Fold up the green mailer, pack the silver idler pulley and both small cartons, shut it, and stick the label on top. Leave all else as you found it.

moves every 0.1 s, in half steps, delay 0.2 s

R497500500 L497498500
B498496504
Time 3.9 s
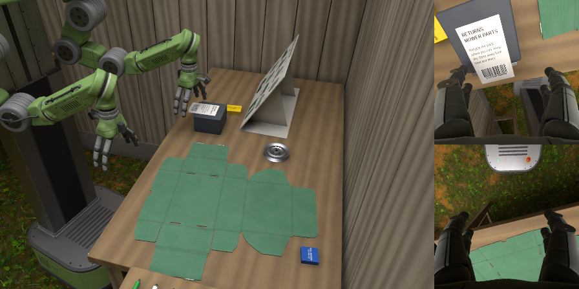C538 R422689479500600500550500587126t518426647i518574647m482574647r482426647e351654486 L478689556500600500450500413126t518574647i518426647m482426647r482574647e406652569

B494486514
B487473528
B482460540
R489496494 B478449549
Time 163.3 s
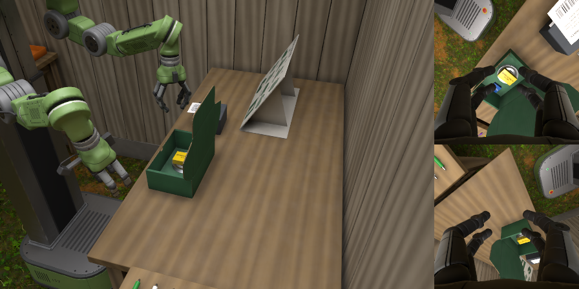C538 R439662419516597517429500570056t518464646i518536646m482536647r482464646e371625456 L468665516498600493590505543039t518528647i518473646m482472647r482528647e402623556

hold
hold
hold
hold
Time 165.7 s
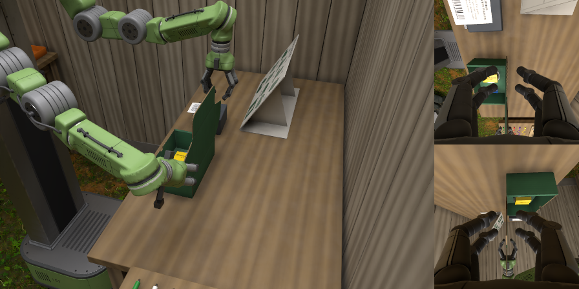C538 R479669437523563574404500530033t518475647i518524647m482524647r482476647e403615435 L505655520498600491595500470033t518525647i518476646m482476646r482524646e435609550

R505518522 L498530499
R505526535 L497544498
R506526538 L495546496
R502520530 L494534498500500500500
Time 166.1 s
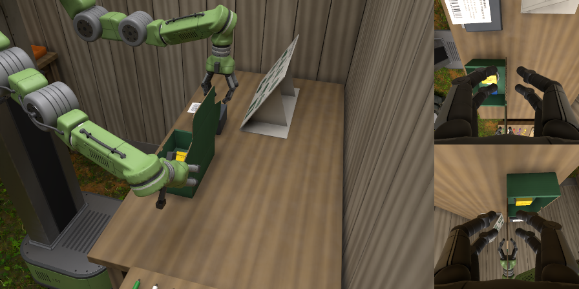C538 R481673440523563574404500530033t518475647i518524647m482524647r482476647e404617437 L506661519497600492595500470033t518525647i518476646m482476646r482524646e435612550

R499510517500502500500 L494518501
hold
hold
Rt500505500i500495500m500495500r500505500 Lt500494500i500505500m500505500r500495500
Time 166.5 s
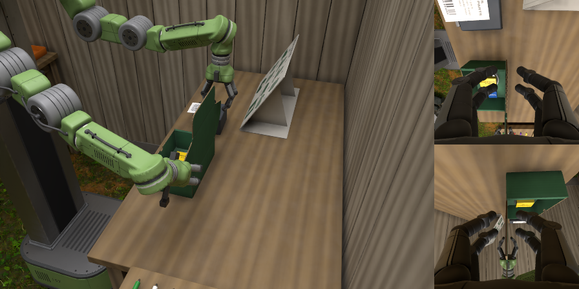C538 R481676444523563574405499530033t518475647i518524647m482524647r482476647e403620439 L505666519497600492595500470033t518525647i518476646m482476646r482524646e435615550

L499498502
Rt500505500i500495500m500495500r500505500 Lt500494500
Rt500505500i500495500m500495500r500505500 Lt500494500i500505500m500505500r500495500
Rt500505500i500495500m500495500r500505500 Lt500494500i500505500m500505500r500495500
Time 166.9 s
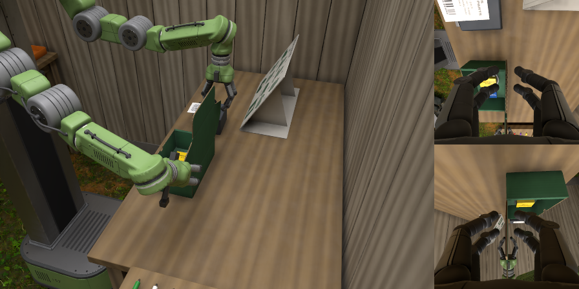C538 R482676444523563574405499530024t518480647i518520647m482520647r482480647e403620439 L505666519497600492595500470023t518519647i518480646m482480646r482520646e435615550

Rt500505500i500495500m500495500r500505500 Lt500494500i500505500
Rt500505500i500495500m500495500r500505500 Lt500494500i500505500m500505500r500495500
Rt500505500i500495500m500495500r500505500 Lt500494500i500505500m500505500r500495500
Rt500505500i500495500m500495500r500505500 Lt500494500i500505500m500505500r500495500
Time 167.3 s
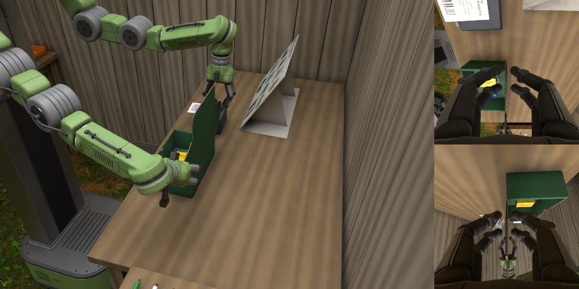C538 R482676444523563574405499530013t518486647i518514647m482515647r482485647e403620439 L505666519497600492595500470010t518512647i518485647m482485646r482515646e435615550

Rt500505500i500495500m500495500r500506500 Lt500494500i500505500m500505500r500495500
Rt500505500i500495500m500494500r500506500 Li500505500m500505500r500495500
Rt500505500i500495500m500494500r500506500 Lt500499499i500501500m500505500r500495500
Rt500503499i500494498m500494498r500505498 Lt500500499m500501500r500495500
